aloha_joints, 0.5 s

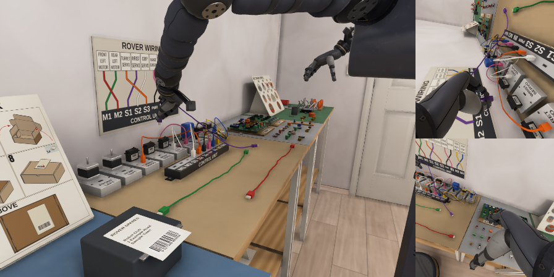R joints 87 82 -92 117 99 -46 13, 466 -275 289, -13 31 -94, 92 39 0, 96, tips 15 -12 123, 21 106 124, 4 106 125, -13 107 122, -28 104 102. L joints 52 83 -81 97 129 -8 -105, 549 442 167, 63 25 -73, -44 89 -7, 1, tips 14 -35 125, 18 -57 126, 6 -45 63, -10 -42 56, -22 -41 51. Torso joints 813. Base. Camera -299 825 335, 80 -54 -25, -55 -83 2
[0.908, 1.442, -1.406, 1.696, 2.244, -0.145, -1.827, 0.01, 0.014, -0.035, 0.125, 0.018, -0.057, 0.126, 0.006, -0.045, 0.063, -0.010, -0.042, 0.056, -0.022, -0.041, 0.051, 1.522, 1.435, -1.601, 2.035, 1.735, -0.803, 0.228, 1.00, 0.015, -0.012, 0.123, 0.021, 0.106, 0.124, 0.004, 0.106, 0.125, -0.013, 0.107, 0.122, -0.028, 0.104, 0.102, 0.813, 0.000, 0.000, 0.000]

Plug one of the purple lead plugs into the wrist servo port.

[0.297, 1.226, -0.821, 1.539, 2.390, -0.087, -2.187, 0.00, 0.018, -0.052, 0.119, 0.019, -0.041, 0.119, 0.006, -0.044, 0.064, -0.011, -0.043, 0.055, -0.021, -0.041, 0.051, 1.522, 1.435, -1.601, 2.035, 1.735, -0.803, 0.228, 1.00, 0.015, -0.012, 0.123, 0.021, 0.106, 0.124, 0.004, 0.106, 0.125, -0.013, 0.107, 0.122, -0.028, 0.104, 0.102, 0.813, 0.000, 0.000, 0.000]
